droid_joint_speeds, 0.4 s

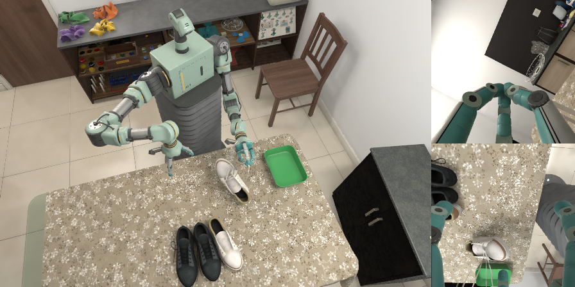R joints 115 68 -105 124 -114 111 70, 377 -334 404, -1 1 -100, -63 77 1, 142, tips 0 -82 147, 71 41 146, -71 41 146. L joints 22 -3 -31 100 3 -22 71, 616 -77 402, 84 -50 20, -31 -76 -57, 0, tips 0 7 149, 4 -2 148, -6 -1 148. Torso joints 499. Base. Camera 994 -568 1564, -41 32 -85, 64 77 -1

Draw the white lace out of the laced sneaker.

[0.00, 0.00, 0.00, 0.00, 0.00, 0.00, 0.00, 0.00, 0.000, 0.000, 0.000, 0.000, 0.000, 0.000, 0.000, 0.000, 0.000, -0.04, 0.01, 0.00, -0.07, -0.04, 0.12, -0.03, 0.71, 0.000, 0.000, 0.000, 0.000, 0.000, 0.000, 0.000, 0.000, 0.000, 0.000, 0.000, 0.000, 0.000]
